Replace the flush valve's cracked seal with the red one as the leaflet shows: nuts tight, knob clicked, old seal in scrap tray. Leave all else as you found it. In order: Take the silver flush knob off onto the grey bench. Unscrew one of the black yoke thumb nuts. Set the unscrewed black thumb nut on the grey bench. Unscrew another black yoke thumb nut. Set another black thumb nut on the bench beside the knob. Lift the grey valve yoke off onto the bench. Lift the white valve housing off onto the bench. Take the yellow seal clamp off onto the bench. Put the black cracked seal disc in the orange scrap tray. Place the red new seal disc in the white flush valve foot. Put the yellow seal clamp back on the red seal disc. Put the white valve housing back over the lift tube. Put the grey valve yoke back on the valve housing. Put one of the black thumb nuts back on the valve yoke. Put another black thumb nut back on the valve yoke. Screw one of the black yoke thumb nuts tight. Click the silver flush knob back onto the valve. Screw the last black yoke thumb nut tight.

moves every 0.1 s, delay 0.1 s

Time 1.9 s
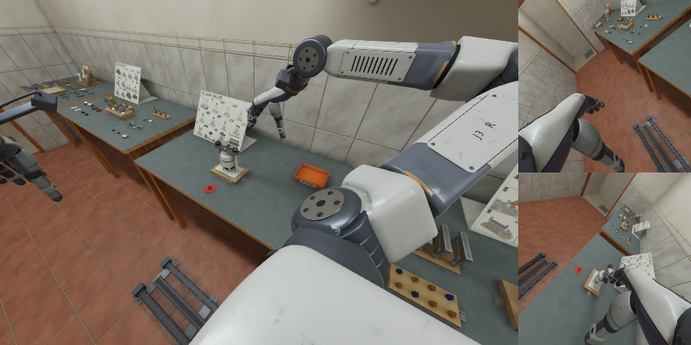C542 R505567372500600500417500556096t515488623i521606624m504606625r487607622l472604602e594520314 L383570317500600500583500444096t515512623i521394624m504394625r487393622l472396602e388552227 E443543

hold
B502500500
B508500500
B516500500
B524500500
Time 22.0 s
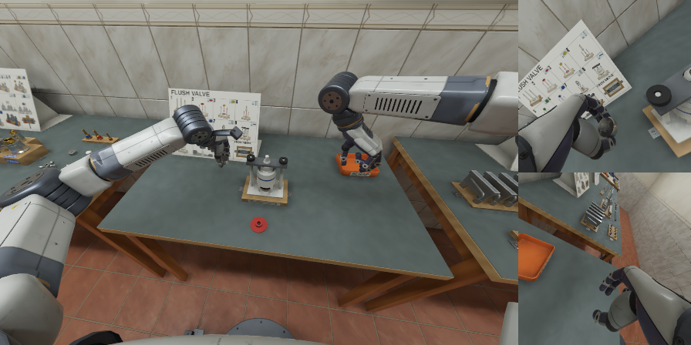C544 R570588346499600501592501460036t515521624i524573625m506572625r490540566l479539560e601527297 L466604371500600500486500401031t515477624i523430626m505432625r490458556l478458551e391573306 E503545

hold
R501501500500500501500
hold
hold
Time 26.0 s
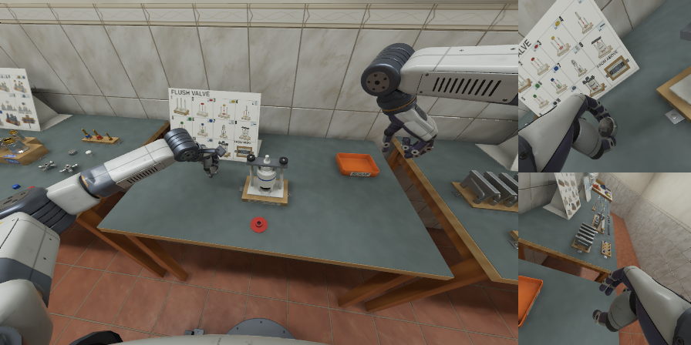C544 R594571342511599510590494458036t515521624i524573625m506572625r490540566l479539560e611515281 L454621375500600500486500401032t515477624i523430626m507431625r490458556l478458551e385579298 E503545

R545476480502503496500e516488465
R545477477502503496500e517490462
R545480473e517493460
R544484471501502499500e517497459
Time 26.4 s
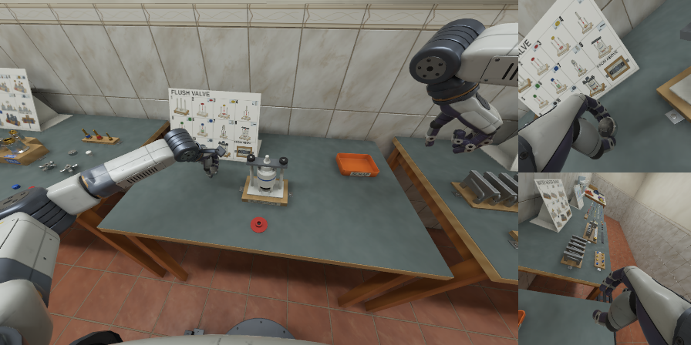C544 R613561334516598512588491454036t515521624i524573625m506572625r490540566l479539560e618510266 L454621375500600500486500401032t515477624i523430626m507431625r490458556l478458551e385579298 E503545

R542488469501503500500e517502459
R539492468e516506460
R536497467499501501500e516510460
R532502468499499503500e515514462
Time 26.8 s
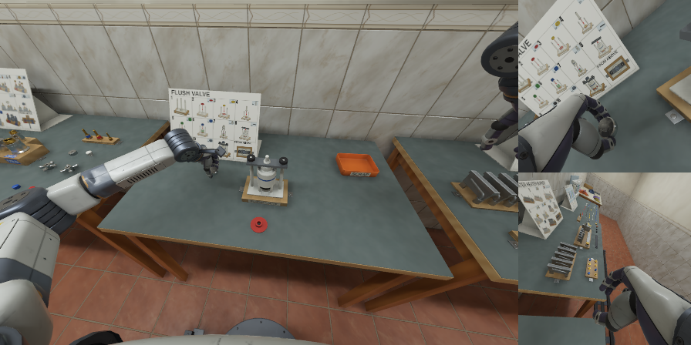C544 R630556321517598513587492451036t515521624i524573625m506572625r490540566l479539560e625511249 L454621375500600500486500401032t515477624i523430626m507431625r490458556l478458551e385579298 E503545

R528508470499498504500e515519464
R524513473499497505500e514523468
R519517476498496505500e513526472
R513520481498494506500e512528476
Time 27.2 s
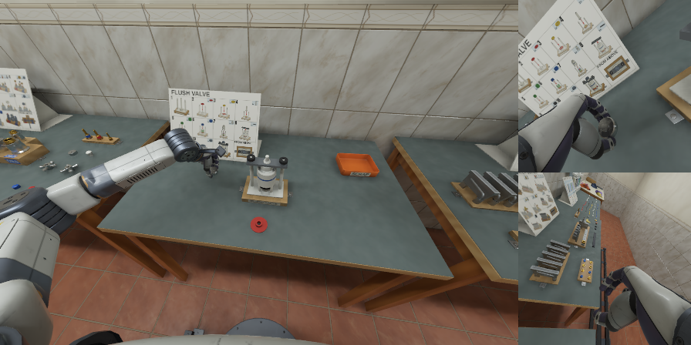C544 R642558309510599513589497454036t515521624i524573625m506572625r490540566l479539560e631518234 L454621375500600500486500401032t515477624i523430626m507431625r490458556l478458551e385579299 E503545

R507522486499492506500e511531481
R503523491499491506500
R498524497499489505500e508531492
R493524502499488505500e507531498
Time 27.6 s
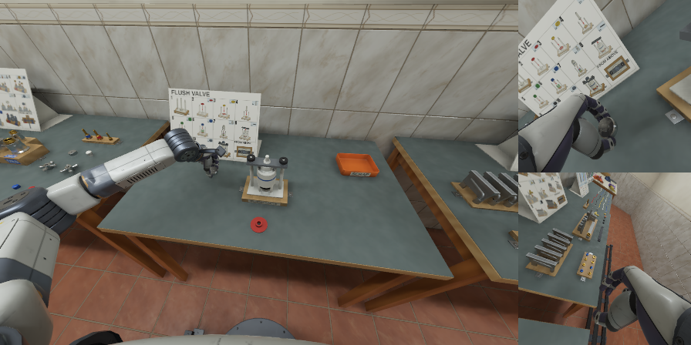C544 R645567302500599512593504464036t515521624i524573625m506572625r490540566l479539560e636531225 L454621375500600500486500401032t515477624i523430626m507431625r490458556l478458551e385579299 E503545

R489523506498486505500e507533502 L500500501
R486521510498485504500e506532506
R483520514499484503500e504528511
R480517516499483502500e504525513
